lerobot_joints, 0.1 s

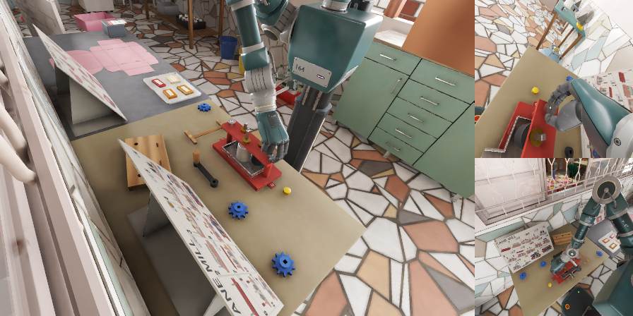R joints 131 3 -147 132 -9 -18 134, 345 78 121, -1 0 -100, 34 94 0, 20, tips 16 28 124, 23 64 125, 6 62 126, -10 43 56, -22 42 51. Torso joints 711. Base. Camera 821 296 592, -58 -41 -71, -67 74 11
{"j1.pos": 130.7, "j2.pos": 3.4, "j3.pos": -146.6, "j4.pos": 131.6, "j5.pos": -8.9, "j6.pos": -17.9, "j7.pos": 134.4, "grip.pos": 21, "thumb_x.pos": 15.5, "thumb_y.pos": 27.9, "thumb_z.pos": 124.2, "index_x.pos": 23.5, "index_y.pos": 64.4, "index_z.pos": 125.2, "middle_x.pos": 6.0, "middle_y.pos": 62.3, "middle_z.pos": 125.6, "ring_x.pos": -10.0, "ring_y.pos": 43.3, "ring_z.pos": 55.8, "little_x.pos": -21.9, "little_y.pos": 41.6, "little_z.pos": 50.8, "t1.pos": 711.0, "forward.pos": 0.0, "left.pos": 0.0, "turn_left.pos": 0.0}

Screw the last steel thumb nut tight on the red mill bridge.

{"j1.pos": 132.1, "j2.pos": 0.5, "j3.pos": -146.9, "j4.pos": 133.2, "j5.pos": -3.9, "j6.pos": -22.5, "j7.pos": 136.6, "grip.pos": 6, "thumb_x.pos": 17.9, "thumb_y.pos": 47.1, "thumb_z.pos": 119.1, "index_x.pos": 22.8, "index_y.pos": 55.9, "index_z.pos": 122.4, "middle_x.pos": 5.7, "middle_y.pos": 52.7, "middle_z.pos": 120.8, "ring_x.pos": -10.2, "ring_y.pos": 43.6, "ring_z.pos": 55.6, "little_x.pos": -21.4, "little_y.pos": 41.6, "little_z.pos": 50.8, "t1.pos": 711.0, "forward.pos": 0.2, "left.pos": -0.2, "turn_left.pos": 0.0}
